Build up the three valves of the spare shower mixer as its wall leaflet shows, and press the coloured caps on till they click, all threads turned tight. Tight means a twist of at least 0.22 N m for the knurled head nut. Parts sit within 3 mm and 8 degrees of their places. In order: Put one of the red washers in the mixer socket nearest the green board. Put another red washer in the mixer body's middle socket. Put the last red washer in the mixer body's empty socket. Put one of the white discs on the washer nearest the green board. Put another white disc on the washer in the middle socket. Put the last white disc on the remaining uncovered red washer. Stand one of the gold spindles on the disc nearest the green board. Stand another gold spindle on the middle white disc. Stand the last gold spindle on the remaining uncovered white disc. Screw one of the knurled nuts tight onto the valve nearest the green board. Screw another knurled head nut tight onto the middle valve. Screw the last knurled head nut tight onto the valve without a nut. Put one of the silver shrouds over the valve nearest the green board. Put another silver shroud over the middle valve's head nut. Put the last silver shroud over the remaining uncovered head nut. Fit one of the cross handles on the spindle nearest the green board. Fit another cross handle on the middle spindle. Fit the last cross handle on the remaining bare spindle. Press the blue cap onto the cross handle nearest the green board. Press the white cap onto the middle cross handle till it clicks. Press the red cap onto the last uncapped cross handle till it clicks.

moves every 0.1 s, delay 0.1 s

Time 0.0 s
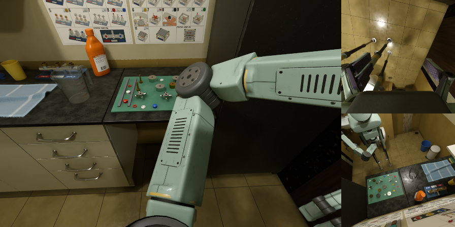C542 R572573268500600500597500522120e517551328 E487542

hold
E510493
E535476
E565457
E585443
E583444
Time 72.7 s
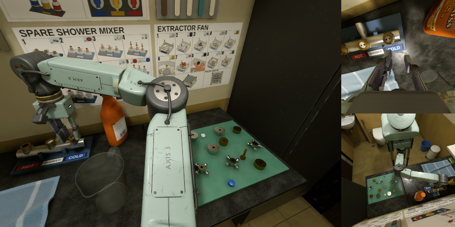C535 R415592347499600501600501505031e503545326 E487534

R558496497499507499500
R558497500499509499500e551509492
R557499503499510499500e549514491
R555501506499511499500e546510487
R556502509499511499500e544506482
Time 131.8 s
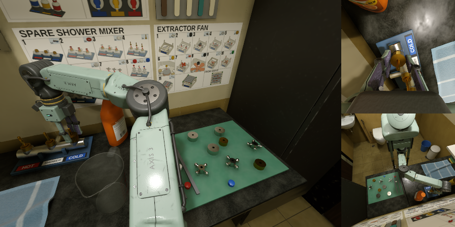C535 R402600358500600500474500403037e486549328 E487534

R498501501500554500500e498500500
R498501502500556500500e500504501
R498501502501555500500
R499501502501554500500e500497499
R499501502501553500500e501504502
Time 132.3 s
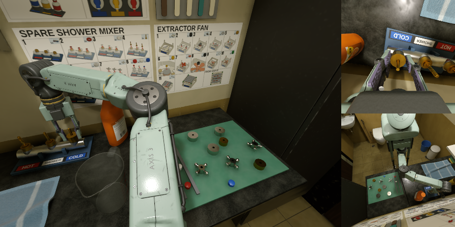C535 R402600358501600499408500461037e486549328 E487534

R499501502501555500500
R499501502501554500500
R499501502501555500500e499500500
R500501502500555500500e499505502
R500501502500554500500
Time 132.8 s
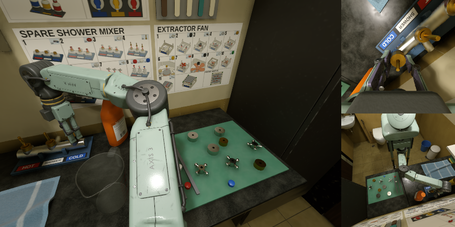C535 R401600358500600500422500563037e486549328 E487534

R500501502500553499500
R500501501500541499500
R500501501500527500500
R500501501500514500500
hold
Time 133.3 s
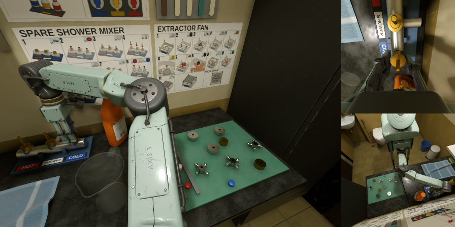C535 R401600358500600500481500598037e486546327 E487534

R500501501500501500500
hold
R500501501500500500510
hold
hold
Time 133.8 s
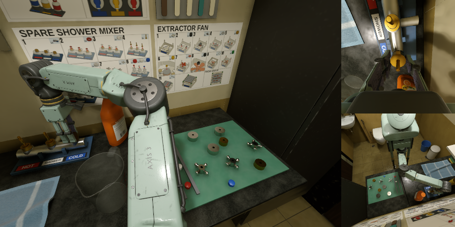C535 R401600358500600500486500599038e486546327 E487534

hold
R500500500500498500500
R500500500500485500500
R500500500500469500500
R500500500500457500500
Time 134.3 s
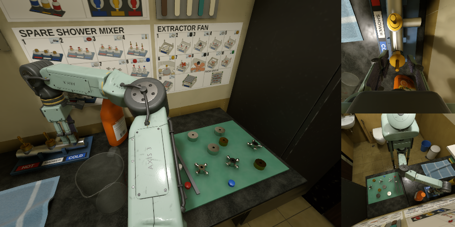C535 R401601358500600500470500596047e486547327 E487534

R500500500500451500500
R500500500500447500500
R500500500500446500500
R500500499500447500500
R500500500500445500500
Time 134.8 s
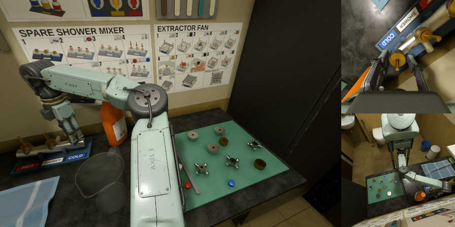C535 R401601358500600500403500524047e486552329 E487534

R500500500500445500500
R500500500500446500500
R500500499500446500500
R500500500500447500500
R500500500500447500500
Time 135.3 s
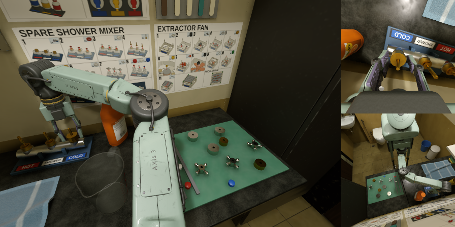C535 R401600358500600500428500431047e486556330 E487534

R500501500500447500500
R500500500500447500500
R500500500500447500500
R500500500500447500500
R500500500500446500500
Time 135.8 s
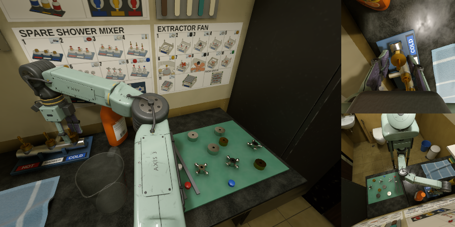C535 R402601358500600500508500400047e486559331 E487534

R500500500500446500500
R500501500500446500500e499502501
R500500500500446500500e499497500
R500500500500447500500
R500500500500447500500
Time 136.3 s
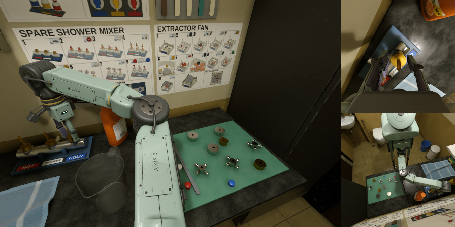C535 R401601358500600500588500453047e486560332 E487534

R500500500500447500500
R500500500500447500500
R500500500500447500500e501493498
R500500500500445500500
R500499500500448500500
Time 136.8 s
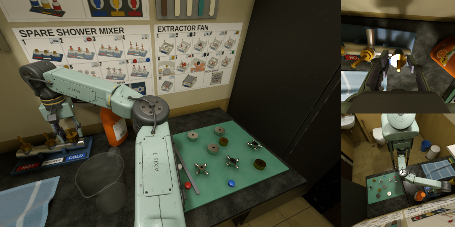C535 R401600358500600500582500557047e486560331 E487534

R500501500500460500500
R500501501500473500500
R500500500500486500500
hold
hold
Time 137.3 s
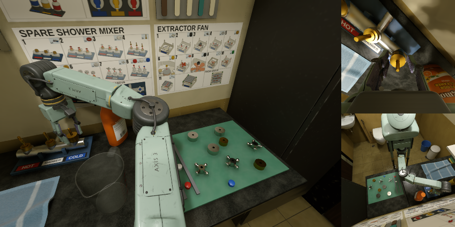C535 R401601358500600500549500587047e485561332 E487534

R500500500500501500479
hold
hold
hold
hold
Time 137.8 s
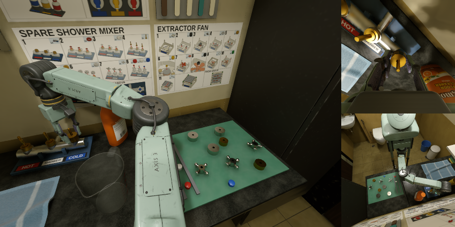C535 R401601358500600500550500587037e486561332 E487534

hold
hold
hold
hold
hold
R500500500500507500500
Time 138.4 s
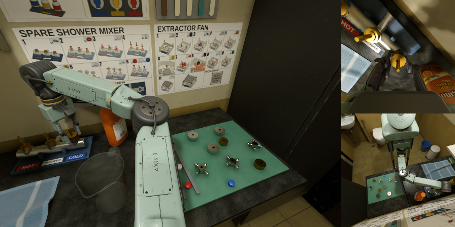C535 R401601358500600500550500587037e486561332 E487534

R500501500500517500500
R500501500500533500500
R500501500500546500500
R500501500500551500500
R500501500500553499500
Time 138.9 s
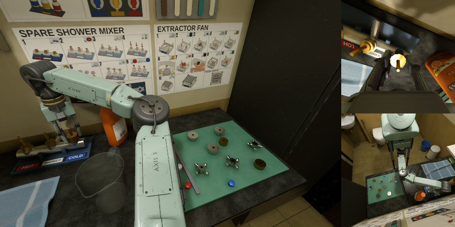C535 R401601358500600500588500548037e486560331 E487534

R500501500500552499500
R499501500500552500500
R499501500500553500500
R499501500500554500500
R499501500500553500500
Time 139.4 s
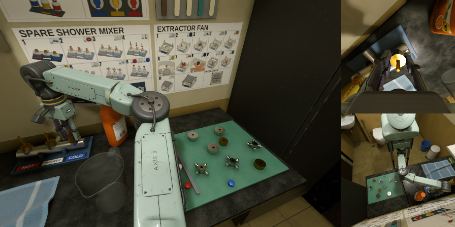C535 R402601358500600500593500463037e486557331 E487534

R499501500500553500500
R498501500500553500500
R498501501500553500500e498489496
R498501501500552500500
R498501501500552500500
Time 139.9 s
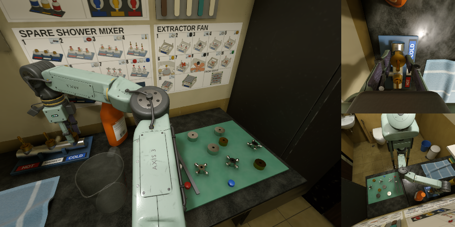C535 R402601358500600500511500401037e487551329 E487534

R498501501500552500500
R498501501500553500500e499498499
R498500502500552500500e499501500
R498500502500552501500
R499500502500553501500e500497499
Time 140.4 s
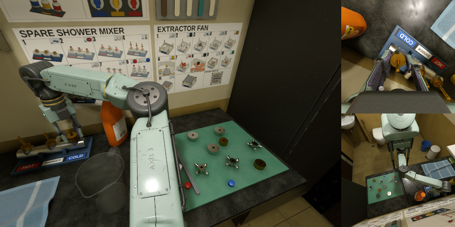C535 R402601358501600500424500435037e486549328 E487534

R499500502501553500500e500505502
R499500502501553500500
R499500502501552500500
R499500502501553500500e501501500
R499500502501553500500
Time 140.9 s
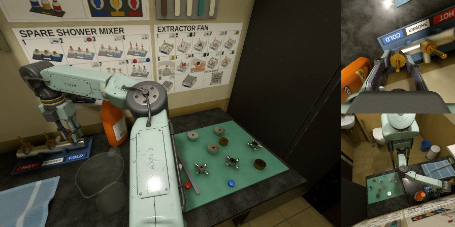C535 R402601358500600499401500517037e486549328 E487534

R500500502500552500500
R500500502501553500500e500502501
R500500501501553500500
R500500501500550500500
R500500501500531500500
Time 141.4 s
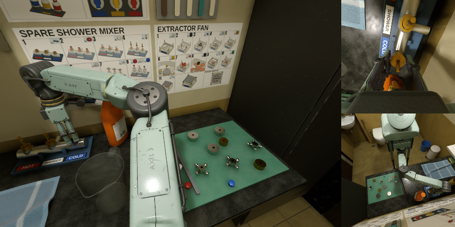C535 R401601358500600500459500591037e486549328 E487534

R500500501500512500500
hold
hold
R500500501500500500510
hold
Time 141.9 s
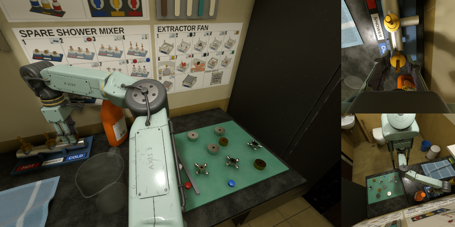C535 R401601358500600500486500599037e486548327 E487534

hold
hold
R500500500500497500500
R500500500500484500500
R500500500500469500500
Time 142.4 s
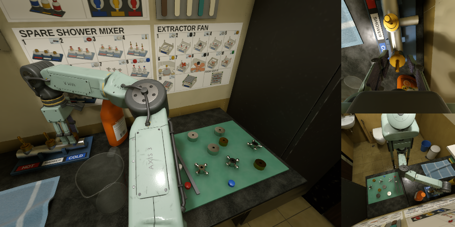C535 R401601358500600500485500599047e486548327 E487534

R500500500500457500500
R500500499500451500500e500512505
R500500500500446500500
R500500500500446500500
R500500500500446500500
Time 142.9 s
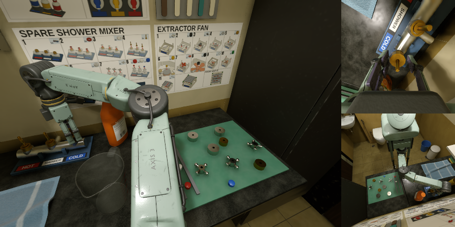C535 R401601358500600500414500551047e486553329 E487534

R500500500500446500500
R500500500500446500500
R500500500500447500500
R500500499500446500500
R500500500500447500500
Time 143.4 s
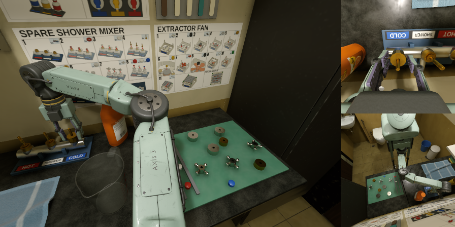C535 R402601358500600500407500464047e486556330 E487534

R500500500500447500500
R500500500500447500500
R500501500500447500500
R500500500500446500500
R499500500500446500500
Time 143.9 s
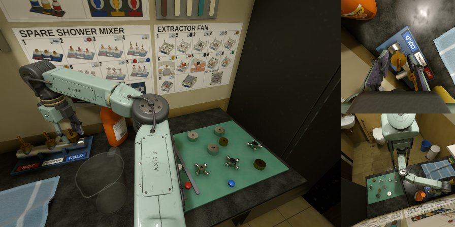C535 R402601358500600500479500402047e486560331 E487534

R500500500500446500500
R500500500499446500500e500498499
R500500500500447500500
R500500500500446500500
R500501500500446500500
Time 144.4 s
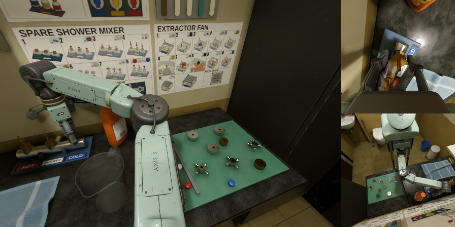C535 R401601358500600500577500436047e486561332 E487534

R500500500500446500500
R500499500500446500500e500499500
R500500500500447500500e501492498
R500500500500447500500
R500500500500446500500
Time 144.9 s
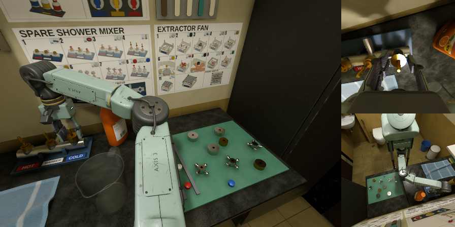C535 R401601358500600500595500530047e486560332 E487534

R500500500500448500500
R500500500500460500500
R500500500500473500500
R500500500500487500500
R500500500500496500500
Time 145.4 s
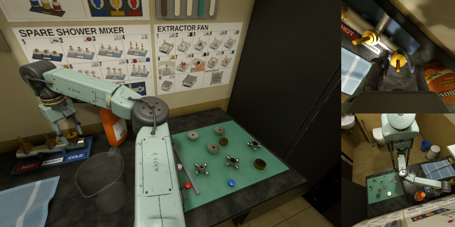C535 R401601358500600500551500586047e485562332 E487534

hold
R500500500500500500479
hold
hold
hold
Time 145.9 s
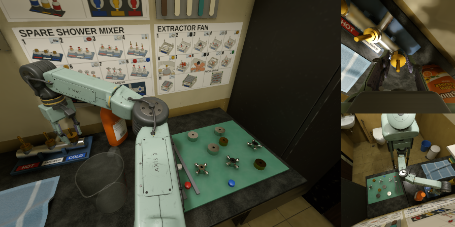C535 R401601358500600500550500587037e485562332 E487534

hold
hold
hold
hold
R500501500500508500500
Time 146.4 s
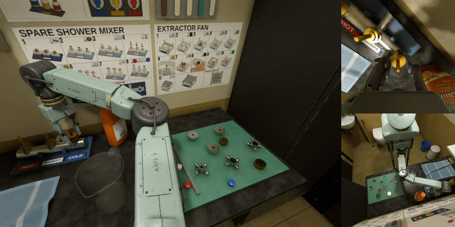C535 R401601358500600500550500587036e485562332 E487534

R500502500500518500500
R500502500500533500500
R500502500500545500500
R500502500500552500500
R500502500500553500500
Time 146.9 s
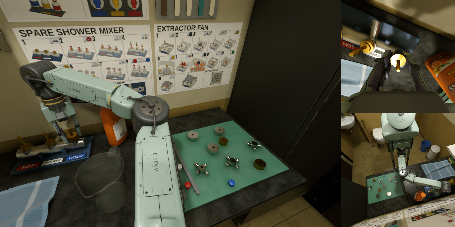C535 R401601358500600500587500548036e486560332 E487534

R499502500500553500500
R499502500500552500500
R499502500500553500500
R499502500500553500500
R499502500500553500500
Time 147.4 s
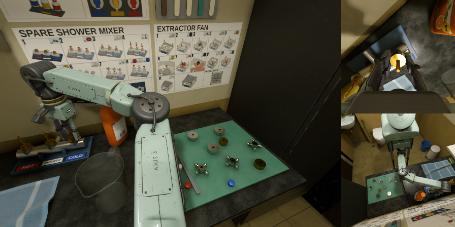C535 R402601358500600500593500464036e486558331 E487534

R498502500500553500500
R498501501500554500500
R498501501500553500500
R498501501500552500500
R498501501500554500500
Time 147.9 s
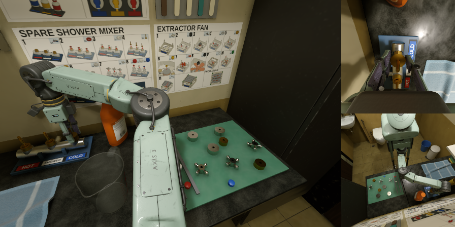C535 R402601358500600500522500402036e487554330 E487534

R498501501500554500500
R498501501500554500500
R498501502500554501500
R498501502500553501500e500499500
R499501502500553501500
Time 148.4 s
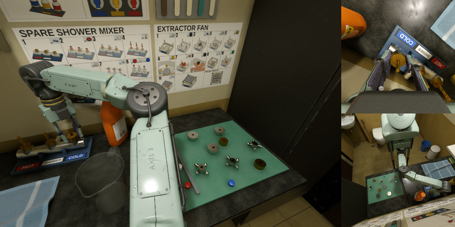C535 R402601358501600500424500435036e486550328 E487534

R499501502501553500500
R499501502501554500500e500502501
R499501502501554500500
R499501502500553500500e500499499
R500501502500554500500e500505502
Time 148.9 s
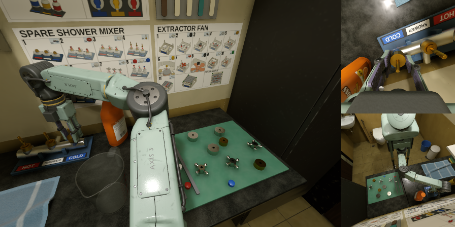C535 R401601358500600500403500526036e486549328 E487534

R500501502501554500500
R500501502501553500500
R500501501500553500500
R500501501500550500500
R500500501500532500500
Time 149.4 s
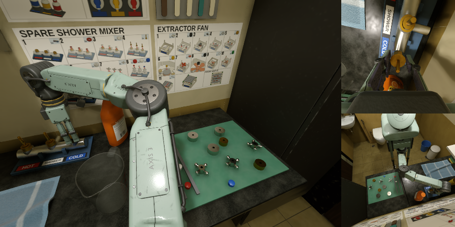C535 R401601358500600500458500591036e486548327 E487534

R500500501500512499500
hold
hold
R500500501500500500511
hold
